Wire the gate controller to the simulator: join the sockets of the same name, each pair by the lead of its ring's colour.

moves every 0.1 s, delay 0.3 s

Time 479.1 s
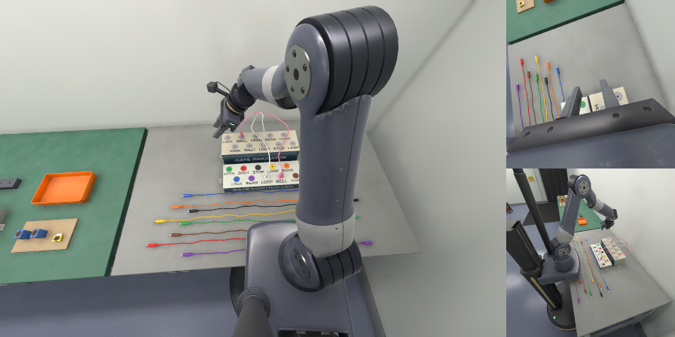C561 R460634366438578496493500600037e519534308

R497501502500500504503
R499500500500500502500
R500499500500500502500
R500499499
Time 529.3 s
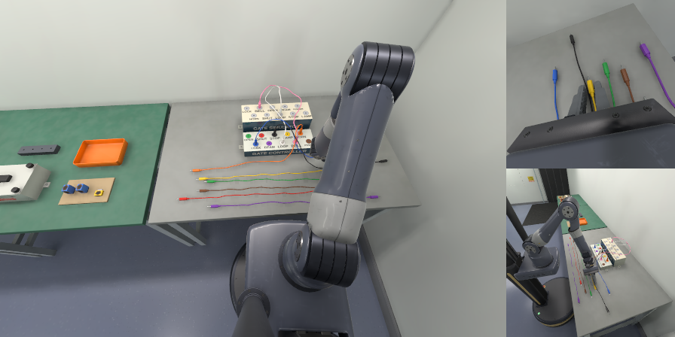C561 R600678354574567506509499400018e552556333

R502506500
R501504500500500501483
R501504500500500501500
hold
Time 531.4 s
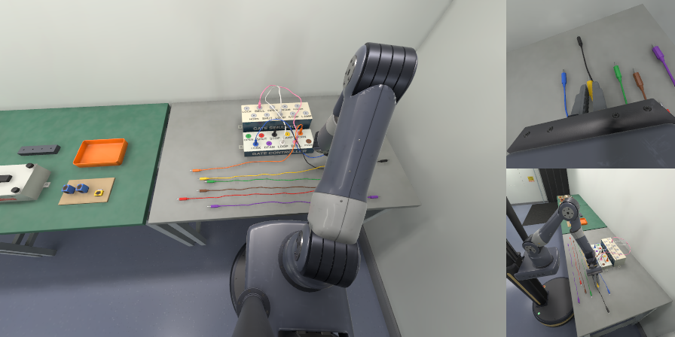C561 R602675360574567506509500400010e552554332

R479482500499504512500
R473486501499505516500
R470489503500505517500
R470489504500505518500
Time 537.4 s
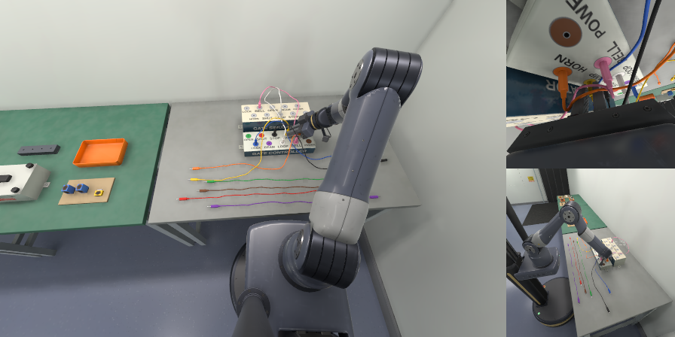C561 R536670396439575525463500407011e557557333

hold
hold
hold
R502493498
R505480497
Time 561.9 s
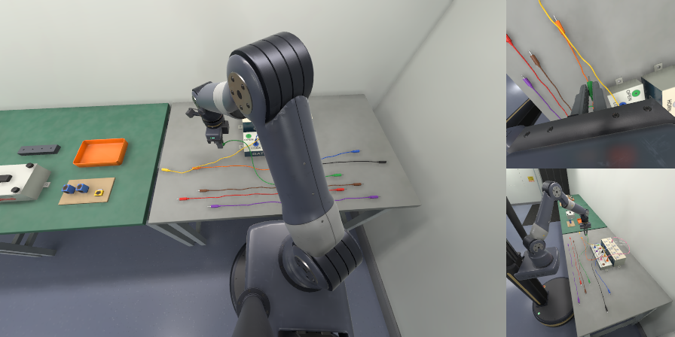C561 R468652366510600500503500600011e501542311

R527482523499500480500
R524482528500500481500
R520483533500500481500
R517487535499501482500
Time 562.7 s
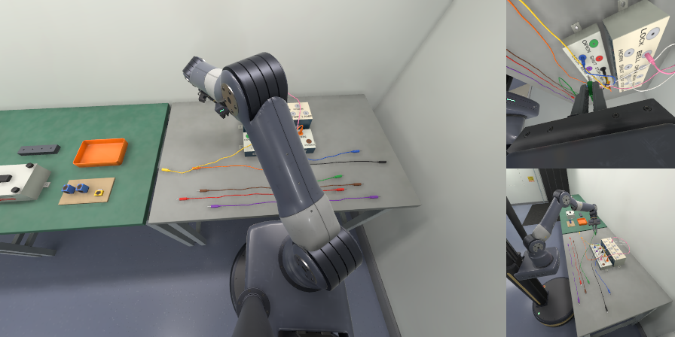C561 R489639389561579497504500600011e494561327

R501536499
R500528499500500500500
R500518499
R500511499
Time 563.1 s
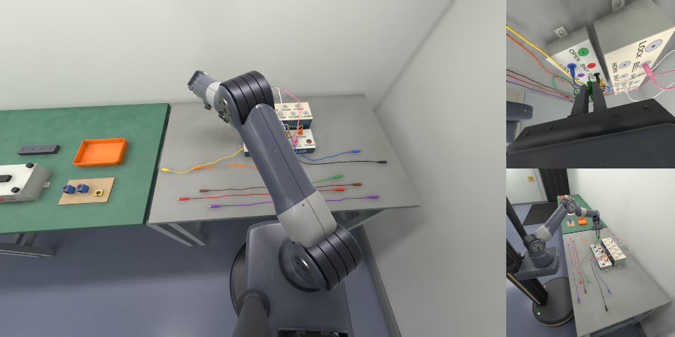C561 R490655393566575498503500600011e491571331

R501505499
R501502499
hold
hold
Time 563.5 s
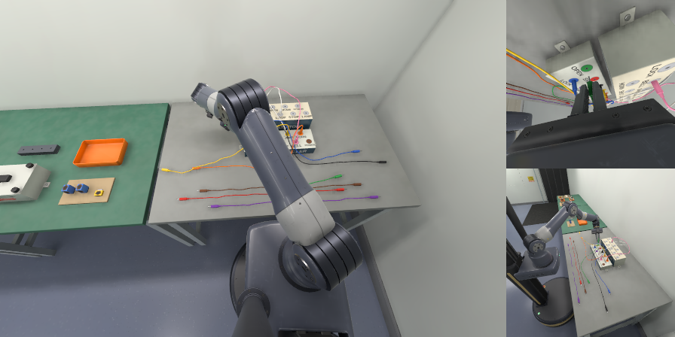C561 R490663393566575497504500600011e490574333

hold
R501505500
R501511500
R501512499
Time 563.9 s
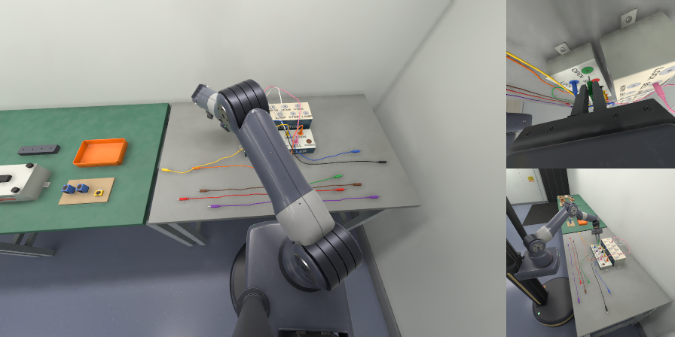C561 R490663393566575497504500600011e490574333

R501508499
R501504499
hold
hold
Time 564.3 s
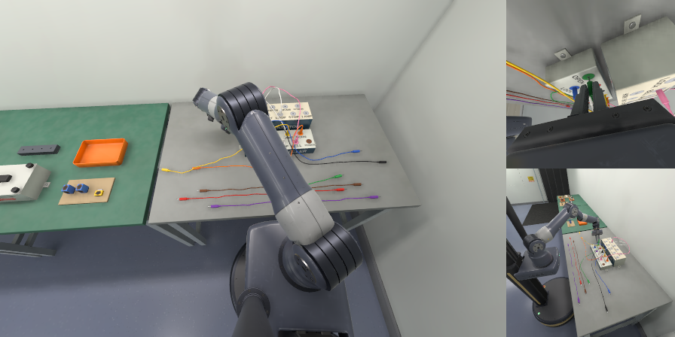C561 R490668393566575497504500600011e489577334

R501506500
R501511500
R501513500
R501514500
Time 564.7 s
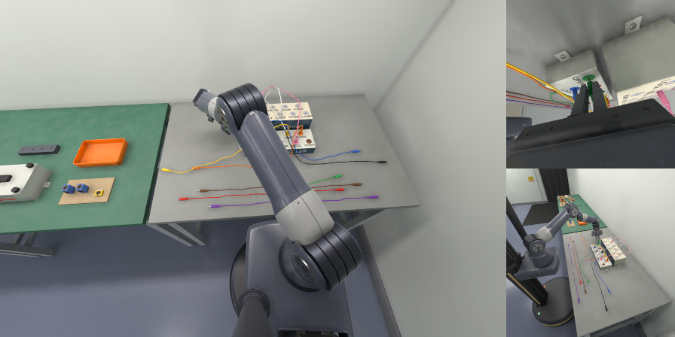C561 R490668393567575497504500600011e489578334

R501511500
hold
R501507500
R501504500
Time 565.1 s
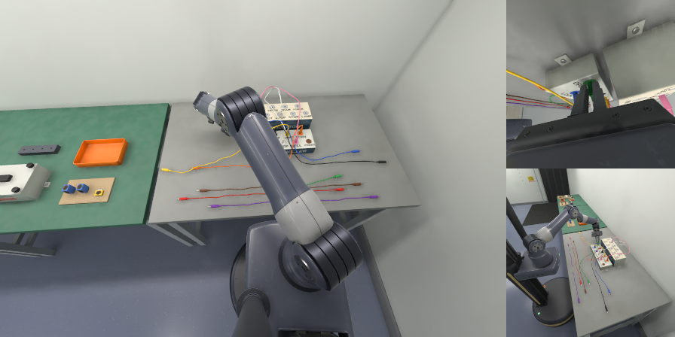C561 R490670393568574497504500600011e488580335

R501501500
R501498500
hold
hold
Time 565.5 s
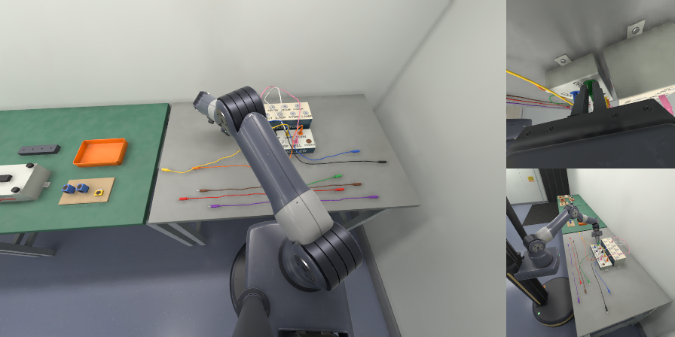C561 R490670393567574497504500600011e489580335

R501498500500500501512
hold
hold
hold
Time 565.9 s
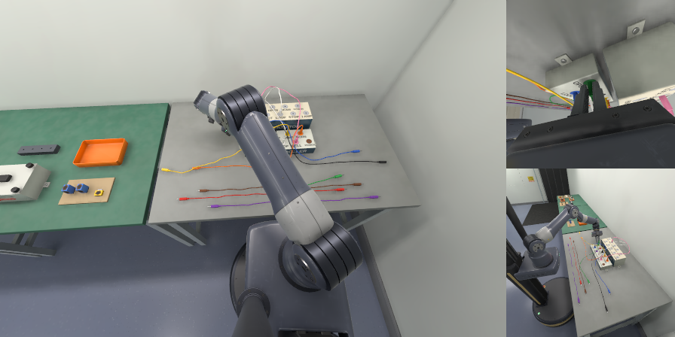C561 R490670393566575497504500600011e489579335

R499492498
R495479498
R495469498500498501500
R499465497500494502500
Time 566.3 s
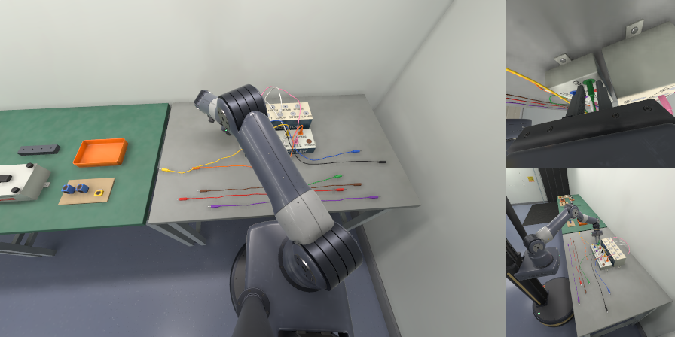C561 R490670393566575497504500600023e489579335

R506469494500490505500
R513481492500486507500
R518489491499484508500
R519492491499483508500
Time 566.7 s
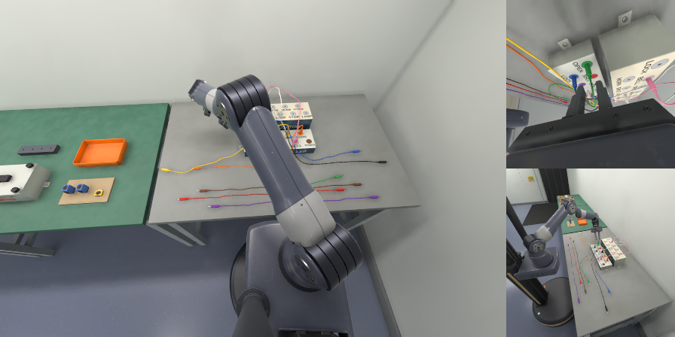C561 R489655392563578503495500600023e492566329

R519491491498483508500
R519492490497483507500
R518493490497483507500
R518493490497484508500
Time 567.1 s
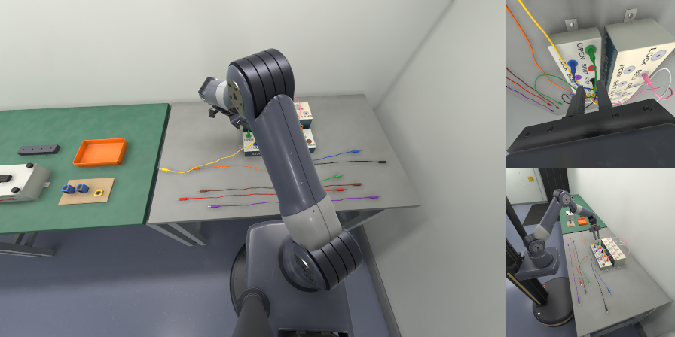C561 R497651388551585516470500595023e501550321

R519494489496484508500
R519495488495483507500
R518496489495483506500
R518497489495483506500
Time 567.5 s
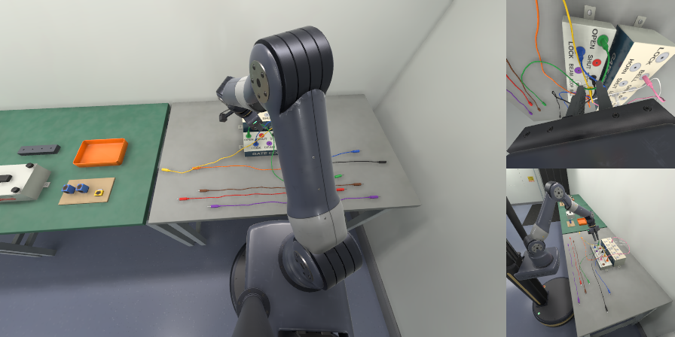C561 R503649385537590522449500586023e509541315

R519498488494483506500
R519499488494483505500
R518499488494483505500
R519500487493483505500
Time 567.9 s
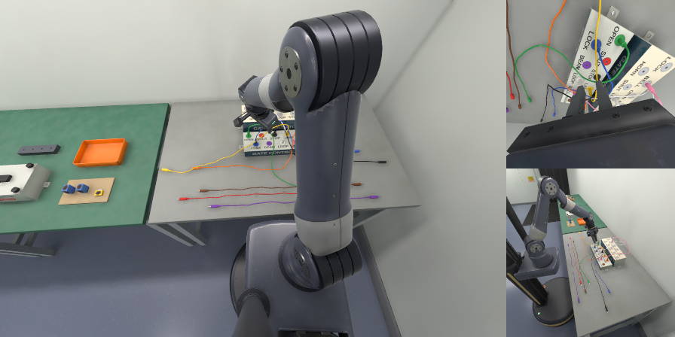C561 R511647380522595523429500570023e518534308

R519500487493483504500
R519500487492483503500
R519500487492483503500
R520500487492483503500
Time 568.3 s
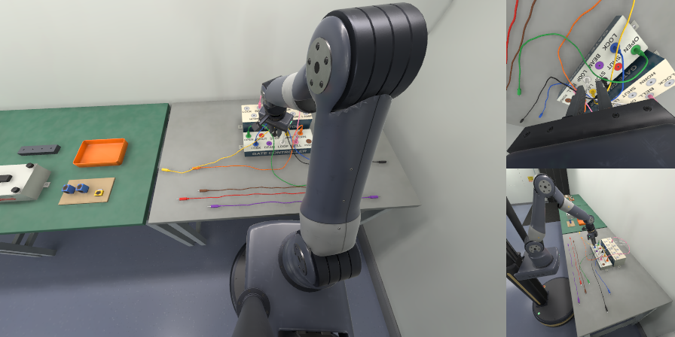C561 R520647374508598516412500547023e527531304

R520500487492482502500
R520500487492483501500
R520500486492483501500
R521500486491483500500
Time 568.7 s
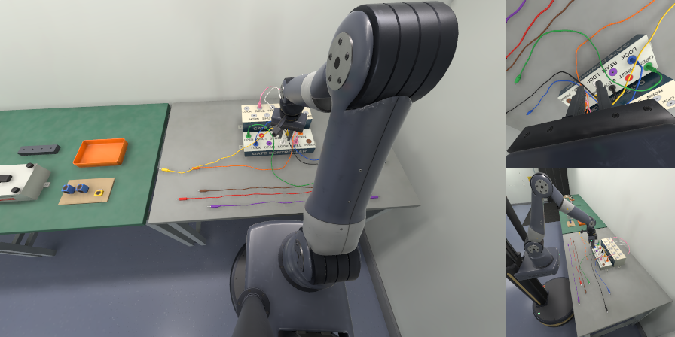C561 R527647369502600507403500526023e531530304

R521499487491483500500
R521499487492483500500
R521500486492483499500
R521500486492483498500
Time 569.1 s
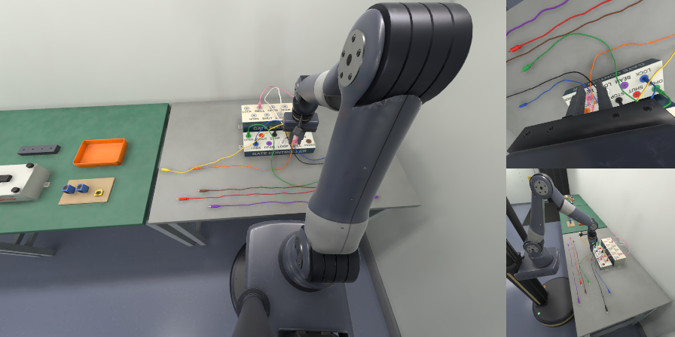C561 R537647363500600493400500496023e536531305

R522499487492483497500
R522499487492483497500
R522499487492483497500
R523499487492483496500
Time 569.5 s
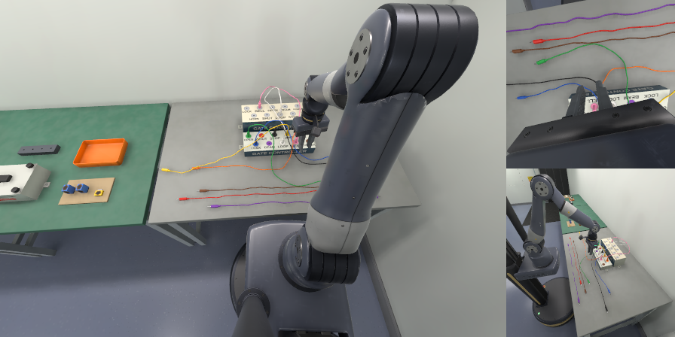C561 R547647357505598482404500471023e538531306

R522499488493484495500
R522499488493483495500
R523499488494483495500
R523501488494483495500
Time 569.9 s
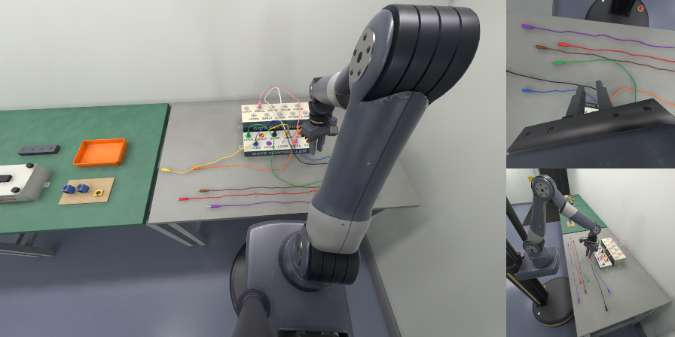C561 R555647353515595474414500450023e540532307

R523502489494484494500
R523504489494483493500
R522505489495483493500
R522507489496483493500
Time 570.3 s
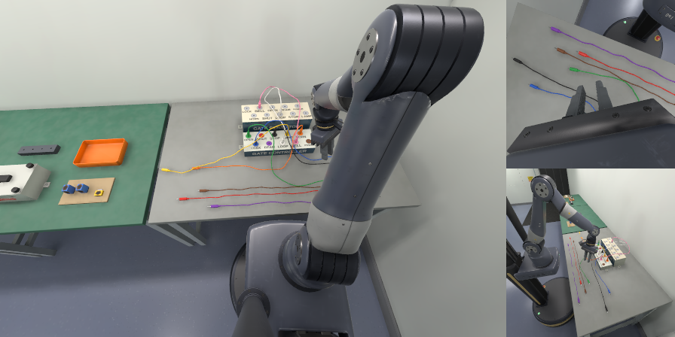C561 R566648347531590470432500427023e541532307

R523509490496483493500
R523510491496484492500
R523512491497483492500
R523515490497483492500
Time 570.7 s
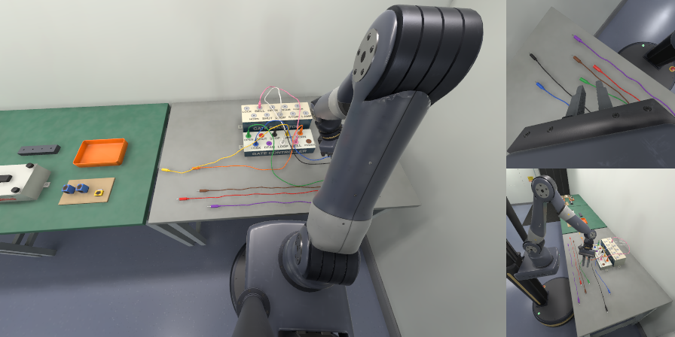C561 R576651343547584475453500412023e541533308

R523516491498484492503
R523516492499483491500
R522516492499483491500
R522516492499483492500
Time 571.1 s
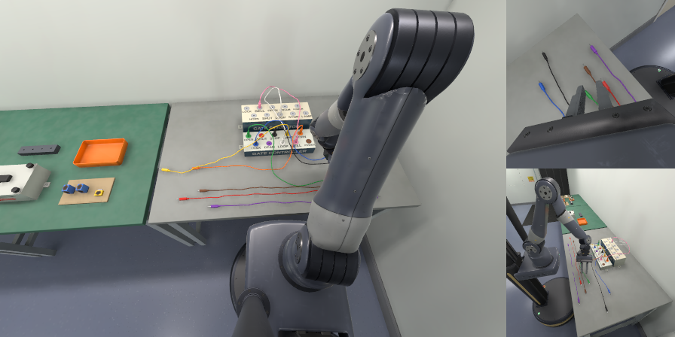C561 R586657339562577485477500403024e544535312

R519518494500486493500
R515521496500490495500
R510520498500494497500
R505514500
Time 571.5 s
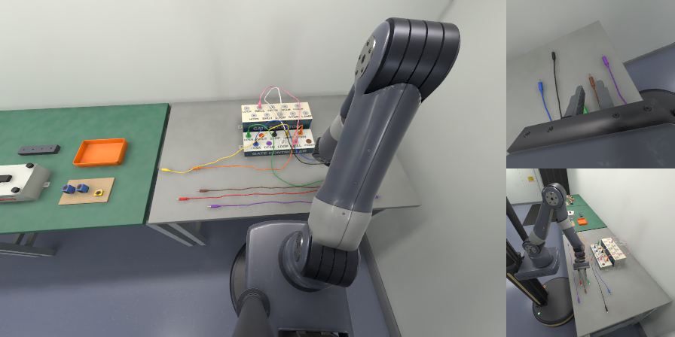C561 R596665335573569500501500400026e549541320

R502509500
R501505500
hold
hold
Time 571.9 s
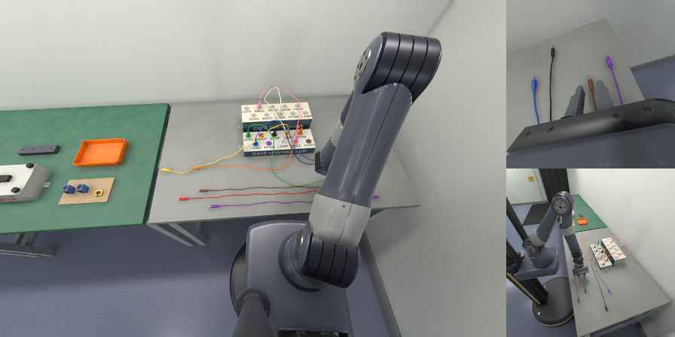C561 R598672335574567504506500400026e553548326

hold
hold
hold
R500500499
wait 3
R506508501500500500494
R512515503500501500500
R514518503
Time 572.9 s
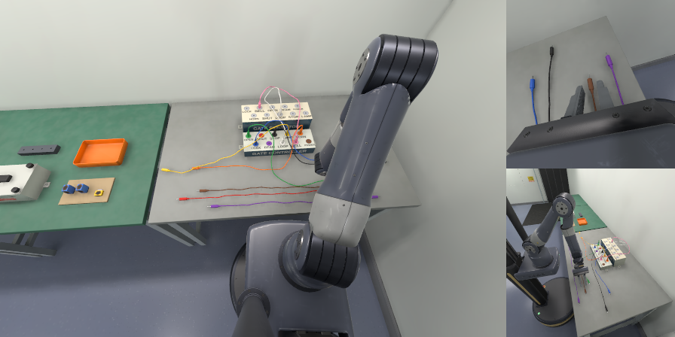C561 R598673335574567504506500400026e553549327

R512517502501501500500
R508515500
R504511500500500500500
R501506500
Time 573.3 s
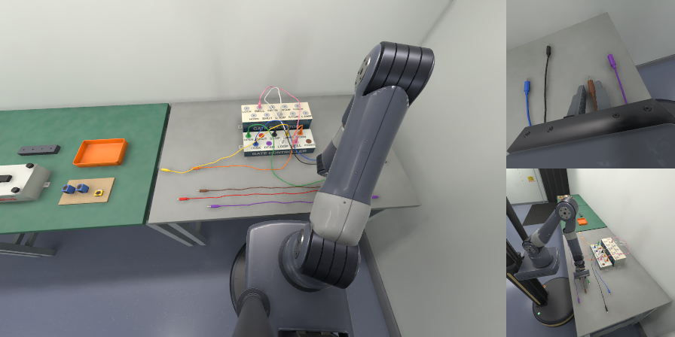C561 R602678336574567503505500400020e557554330

hold
R500503499500500501480
hold
hold
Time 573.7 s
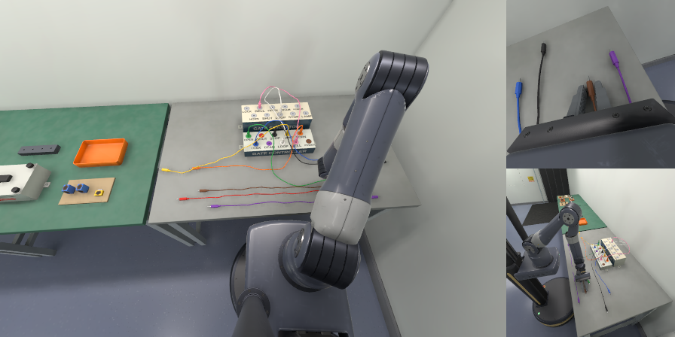C561 R605683336575566503504500400020e560559333

hold
hold
hold
hold
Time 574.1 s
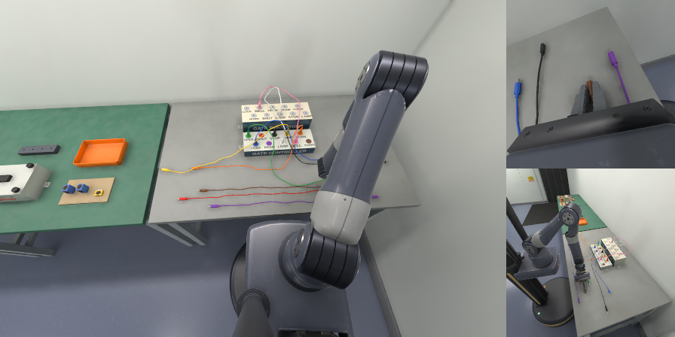C561 R605682336575567503504499400010e560559333

hold
R500489501
R499476502500500502500
R491469504500500507500
R483470508500500512500
R477477512499500516500
R475485513499500518500
